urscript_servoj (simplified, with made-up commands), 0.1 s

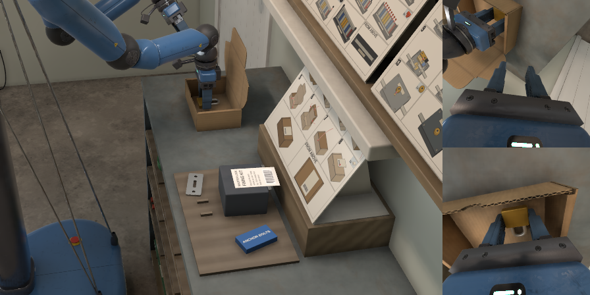R joints -32 34 53 0 -86 33, 543 72 19, 0 -1 -100, 1 100 -1, 48. L joints 19 2 114 35 -92 -3, 522 232 157, 49 -43 -75, 1 87 -50, 40. Torso joints 769. Base. Camera 160 -1668 1124, 20 79 -59, 97 -22 3
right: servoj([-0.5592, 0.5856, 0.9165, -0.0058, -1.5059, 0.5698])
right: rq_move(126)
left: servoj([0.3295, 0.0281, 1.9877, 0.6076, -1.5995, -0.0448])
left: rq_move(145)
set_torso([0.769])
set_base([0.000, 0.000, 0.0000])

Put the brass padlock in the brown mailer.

right: servoj([-0.5602, 0.5895, 0.9017, -0.0073, -1.4933, 0.5705])
right: rq_move(88)
left: servoj([0.3298, 0.0297, 1.9844, 0.6081, -1.5989, -0.0456])
set_base([0.000, 0.000, 0.0002])
